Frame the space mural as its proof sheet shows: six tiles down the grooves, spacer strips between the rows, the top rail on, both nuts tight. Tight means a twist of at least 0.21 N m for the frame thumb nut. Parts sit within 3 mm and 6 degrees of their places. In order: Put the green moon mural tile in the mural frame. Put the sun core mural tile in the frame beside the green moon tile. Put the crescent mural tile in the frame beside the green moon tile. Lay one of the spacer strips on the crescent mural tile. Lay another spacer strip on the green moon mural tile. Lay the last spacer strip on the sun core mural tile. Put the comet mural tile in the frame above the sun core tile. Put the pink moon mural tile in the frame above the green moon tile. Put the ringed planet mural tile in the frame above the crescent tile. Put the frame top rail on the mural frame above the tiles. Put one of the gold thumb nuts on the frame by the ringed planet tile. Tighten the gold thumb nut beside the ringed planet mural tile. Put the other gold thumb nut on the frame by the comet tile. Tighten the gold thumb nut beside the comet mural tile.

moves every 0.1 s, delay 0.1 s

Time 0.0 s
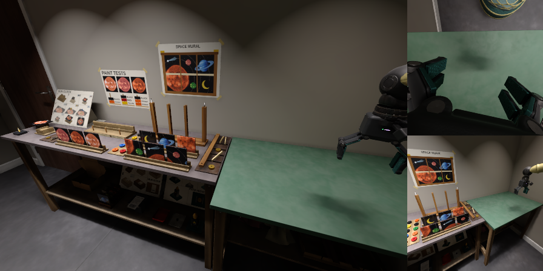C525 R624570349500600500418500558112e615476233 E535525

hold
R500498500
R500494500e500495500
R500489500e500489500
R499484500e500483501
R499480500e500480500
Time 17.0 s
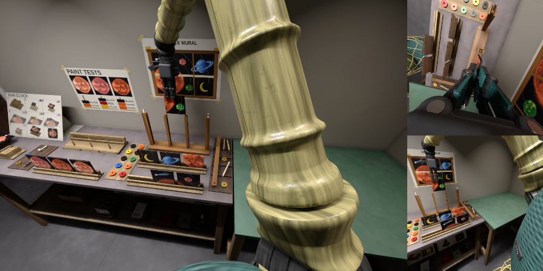C537 R460577437497600500515500599006e506474334 E462537

hold
hold
hold
R497504501
R495508502499499500500
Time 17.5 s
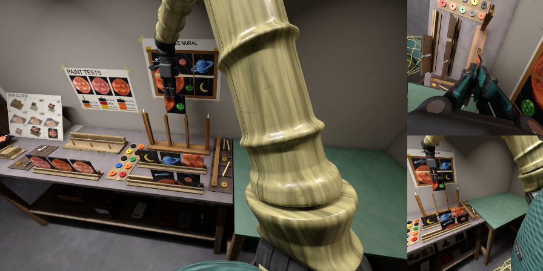C537 R460577438497600501515499599006e506474334 E462537

R495511503
R498511502500499500500
R500515500
R500521498
R499531499500500500500
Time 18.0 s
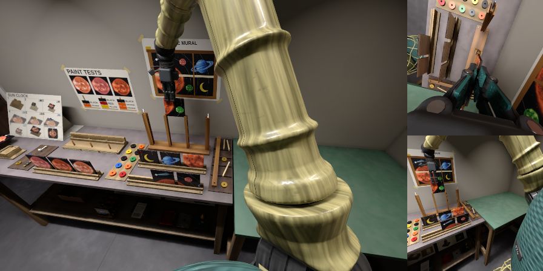C537 R458583439497600500514500599006e505477337 E462537

R499539500e497512515
R500544500
R500544500
R500543499
R500542499
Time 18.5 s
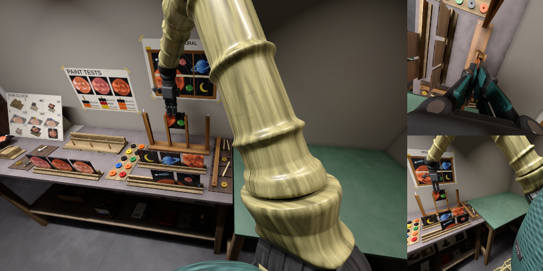C537 R458607439497600500514501599006e501485346 E462537

R500543499
R500542500e496519518
R500540500e497519517
R500536499
R500527499
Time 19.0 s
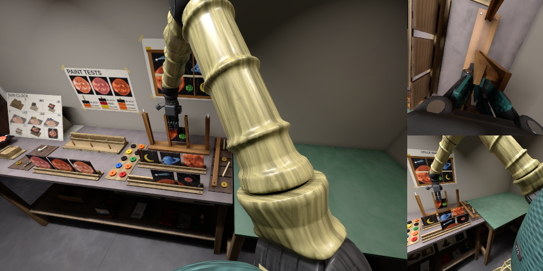C537 R459629439497600500514501599006e498494354 E462537

R500516499
R500507499
hold
hold
hold
hold
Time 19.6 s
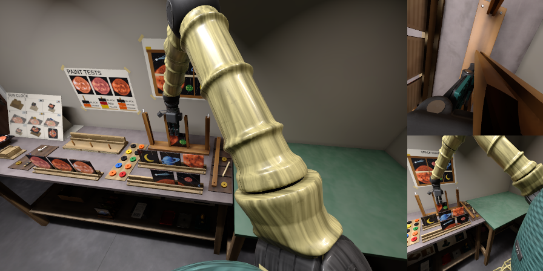C537 R459637439497600500514500599006e496498357 E462537

R499498499
hold
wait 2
R500499500500500500515
hold
hold
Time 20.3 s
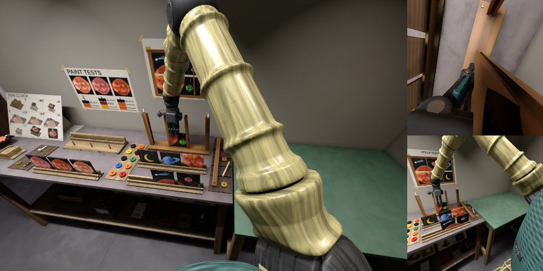C537 R458637439497600500514500599022e496498357 E462537

hold
R499493496
R499480491
R497476478
R494484460
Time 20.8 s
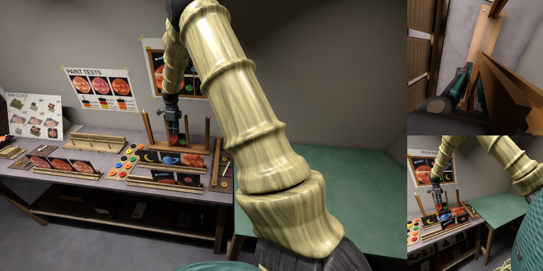C537 R458631434497600500514500599022e496492351 E462537

R497495450
R508499450500500501500e509475477
R522501455500500502504e521476483
R535502461500501503500e528478488
R540503465500501503504e533481491
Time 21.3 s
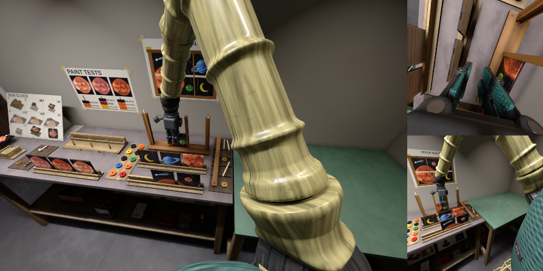C537 R465630409494600502514499599026e503479340 E462537

R540504466500500502500e535482492
R537503468500500502500
R530502474500501502500
R520502482
R508501493
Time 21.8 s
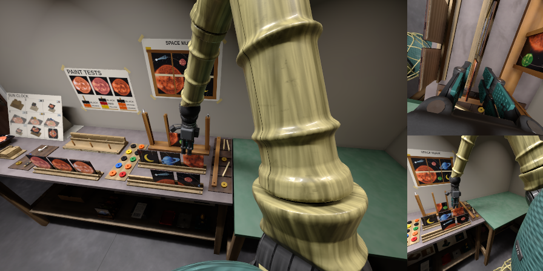C537 R483632394490599503515499599028e518472336 E462537

R501500499
hold
hold
R502507502499499500500
R503514504
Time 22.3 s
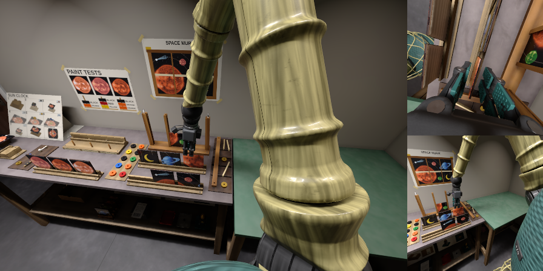C537 R484633394490599502515500599028e519472337 E462537

R502516504
R501513501
R500507499
hold
hold
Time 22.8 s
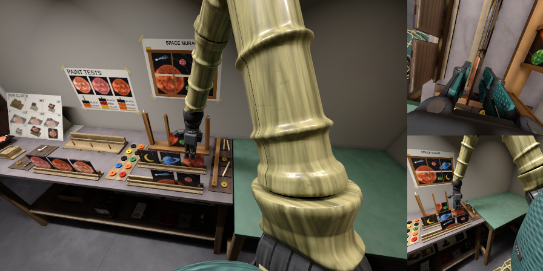C537 R485638395490600501515500599028e518476342 E462537

R500500500499500500472
hold
R500499499500500500500
hold
R500497499
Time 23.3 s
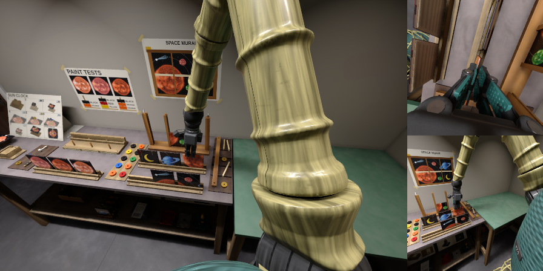C537 R485638395490600501515501599006e518476342 E462537

R500485500
R500469500
R500456499e512478470
R499450499e513476466
R498448501e510477465
